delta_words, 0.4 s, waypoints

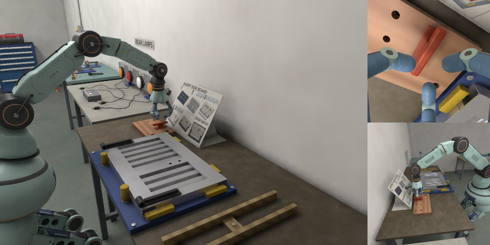R -129 494 1323, 0 100 0, 49 0 -87, 33, tips 0 -25 133, 21 12 132, -21 13 132. Base. Camera 1347, -1 37 93, 100 1 0

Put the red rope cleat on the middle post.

R right 1 down 41 tipaway 0 close 1t500500500i500500500m500500500 B500500500
